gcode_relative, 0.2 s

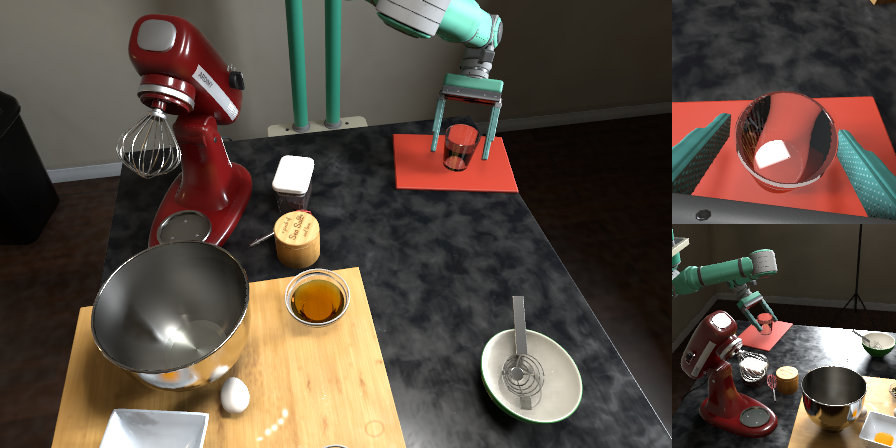R 439 210 58, 66 -30 -68, -41 -91 0, 106. Camera 1202 -225 748, -65 12 -75, 18 98 1

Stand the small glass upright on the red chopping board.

G91 G1 X-8.6 Y3.3 Z29.2 A1.4 B3.4 C0.5 S105.8
